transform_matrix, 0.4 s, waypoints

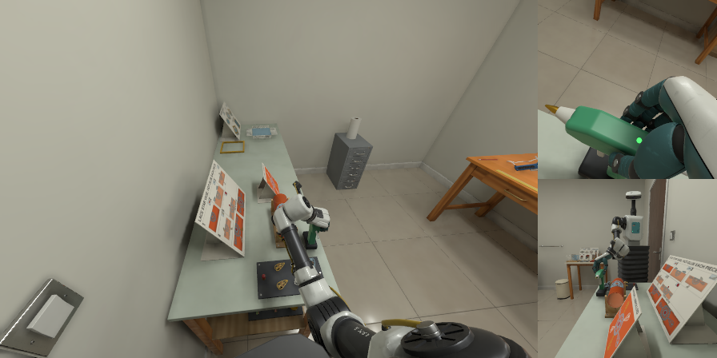R 478 -387 156, 32 -9 -94, -26 -97 1, 26, tips 15 25 124, 21 66 125, 3 66 125, -13 65 122, -29 64 109. Base. Camera 75 -34 769, 74 -27 -61, -34 -94 0
matrix: 0.912 -0.258 0.320 0.478 -0.242 -0.966 -0.090 -0.387 0.332 0.005 -0.943 0.156; gripper: 0.026; thumb: 0.015 0.025 0.124; index: 0.021 0.066 0.125; middle: 0.003 0.066 0.125; ring: -0.013 0.065 0.122; little: -0.029 0.064 0.109
base: 0.000 0.000 0.000

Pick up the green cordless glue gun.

matrix: 0.911 -0.258 0.321 0.478 -0.242 -0.966 -0.090 -0.386 0.333 0.004 -0.943 0.144; gripper: 0.011; thumb: 0.014 0.039 0.121; index: 0.021 0.058 0.123; middle: 0.004 0.062 0.124; ring: -0.013 0.063 0.121; little: -0.027 0.063 0.109
